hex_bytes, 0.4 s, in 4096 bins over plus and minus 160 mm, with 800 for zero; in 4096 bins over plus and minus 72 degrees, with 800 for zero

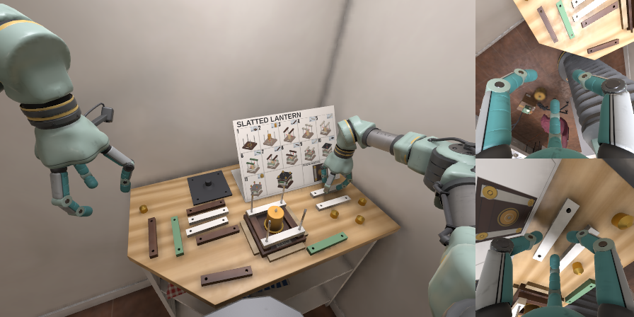R 349 561 558, 0 100 0, 34 0 -94, 44, tips 0 -30 146, 26 15 147, -26 15 146. L -257 287 270, 0 100 0, 93 0 36, 63, tips 0 40 147, 35 -20 147, -34 -20 147. Base. Camera 603, 0 61 79, 100 0 0

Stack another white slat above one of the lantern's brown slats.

7FC8048EC800800800B118008008008008008008008008008008008008008008008D5800800800800800800800800800800800800
